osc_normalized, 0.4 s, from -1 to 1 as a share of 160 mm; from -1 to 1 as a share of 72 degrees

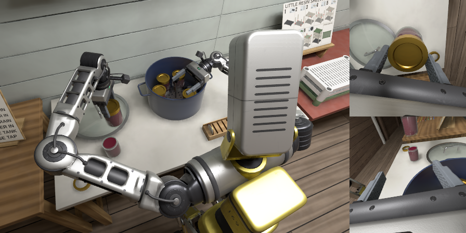R 496 -44 251, -17 95 -24, 98 18 0, 96. L 467 285 306, 0 1 -100, -87 50 1, 73. Base. Camera -85 287 931, 52 -27 -81, -44 -90 2

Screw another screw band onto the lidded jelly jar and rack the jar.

[0.000, 0.000, 0.000, 0.000, 0.000, 0.000, -0.75, 0.024, -0.522, 0.007, 0.003, -0.006, 0.381, -0.16, 0.000, 0.000, 0.000]
